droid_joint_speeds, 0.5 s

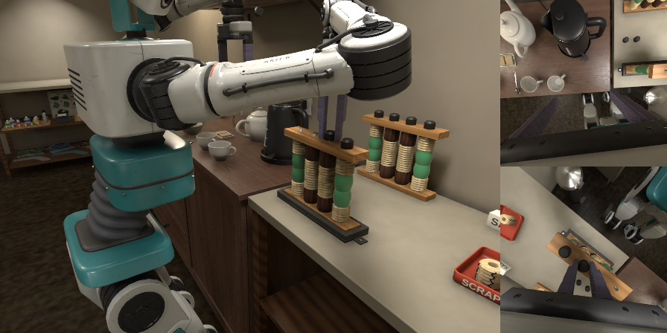R joints 106 56 -85 110 105 -104 -149, 411 -255 225, 0 0 -100, -42 91 0, 26. L joints 127 35 -96 99 123 -100 66, 400 141 314, 0 0 -100, 0 -100 0, 128. Torso joints 347. Base. Camera -153 -771 443, 51 78 -37, 83 -56 -2

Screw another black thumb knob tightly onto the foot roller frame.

[0.00, -0.01, 0.00, 0.02, 0.01, 0.00, 0.03, 1.00, 0.00, 0.00, 0.00, 0.00, 0.00, 0.00, 0.00, 0.00, 0.000, 0.000, 0.000, 0.000]
